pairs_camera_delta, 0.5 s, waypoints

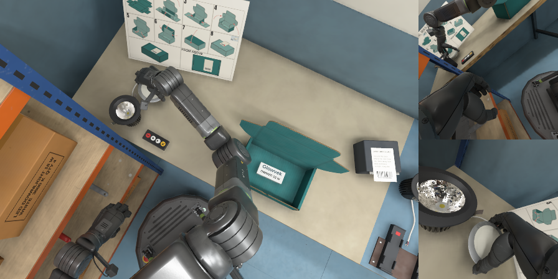R -221 -188 1038, -3 21 98, -79 -61 11, 96, tips 16 -14 122, 21 101 125, 4 99 126, -13 98 122, -27 94 107. L -296 280 938, -1 23 97, -50 84 -20, 40, tips 15 -19 124, 21 -74 125, 4 -74 125, -13 -75 121, -28 -77 109. Base. Camera 1762, 1 -22 -97

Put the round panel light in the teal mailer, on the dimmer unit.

R: position x=-1 y=-2 z=+2 rotation rx=-0.2 ry=+0.1 rz=+0.0 grip=-12 thumb thumb_x=-2 thumb_y=+11 thumb_z=+2 index index_x=-1 index_y=-14 index_z=+2 middle middle_x=+0 middle_y=-4 middle_z=+0 ring ring_x=+1 ring_y=-3 ring_z=+0 little little_x=+0 little_y=+2 little_z=+0 | L: position x=+0 y=-2 z=+1 rotation rx=-0.2 ry=+0.0 rz=+0.0 grip=+1 thumb thumb_x=+0 thumb_y=+0 thumb_z=+0 index index_x=+0 index_y=+0 index_z=+0 middle middle_x=+0 middle_y=+0 middle_z=+0 ring ring_x=+0 ring_y=+0 ring_z=+0 little little_x=+0 little_y=+0 little_z=+0 | base forward=-26 left=+14 turn_left=-2.4
